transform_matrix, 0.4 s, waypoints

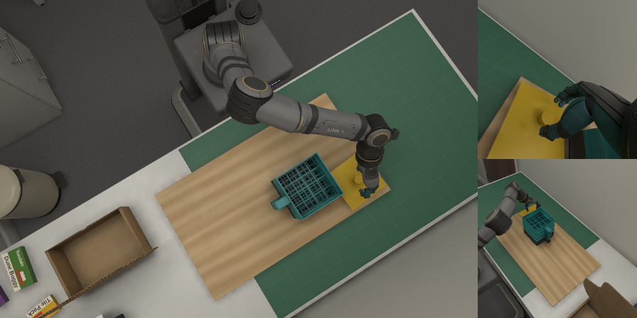R 577 150 65, 0 0 -100, 94 -34 0, 50, tips 12 8 105, 18 70 106, 4 71 106. Base. Camera 461 -194 1045, -12 7 -99, 52 85 0
matrix: 0.342 0.940 -0.002 0.577 0.940 -0.342 -0.002 0.150 -0.002 -0.001 -1.000 0.065; gripper: 0.050; thumb: 0.012 0.008 0.105; index: 0.018 0.070 0.106; middle: 0.004 0.071 0.106
base: 0.000 0.000 0.000

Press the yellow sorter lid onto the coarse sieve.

matrix: 0.344 0.939 -0.001 0.577 0.939 -0.344 0.000 0.149 0.000 -0.001 -1.000 0.063
